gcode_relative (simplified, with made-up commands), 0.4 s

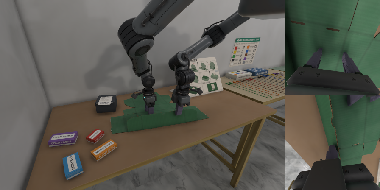R 271 101 66, 10 -5 -99, 90 -43 11, 0. L 437 164 15, -2 -4 -100, 90 -43 0, 65. Base. Camera -110 644 461, 72 -56 -41, -62 -78 -1

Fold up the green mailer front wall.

T1 G91 G1 X14.5 Y-6.8 Z-11.9 A-2.6 B-5.3 C0.1 S0.0
T2 G91 G1 X0.0 Y0.0 Z0.0 A0.0 B0.0 C0.0 S66.0
